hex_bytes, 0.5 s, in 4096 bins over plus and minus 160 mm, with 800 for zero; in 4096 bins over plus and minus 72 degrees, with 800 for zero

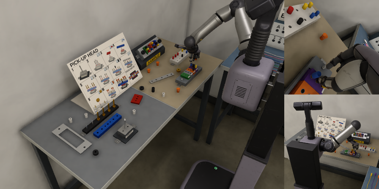R 317 901 1373, 0 100 0, 61 0 79, 9, tips 12 24 104, 13 55 106, 6 36 60, -8 34 54. Base. Camera 1833, 0 65 76, 100 0 0

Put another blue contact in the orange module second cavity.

BBBC8280A800800800E1A8008008008008008008007FE8168007FF80D800800800
